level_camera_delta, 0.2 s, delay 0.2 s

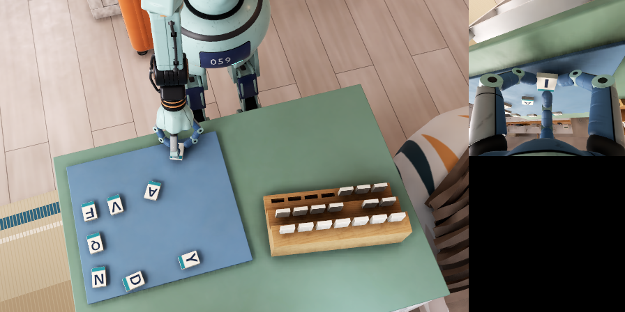R -149 1269 586, -1 93 -37, 85 -18 -49, 29, tips 0 -25 133, 20 14 133, -15 9 130. Base. Camera 1291, 0 91 41, 100 0 0

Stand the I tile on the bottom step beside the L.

R518474494498521491485t500505498i495494496m500500500 B500500500
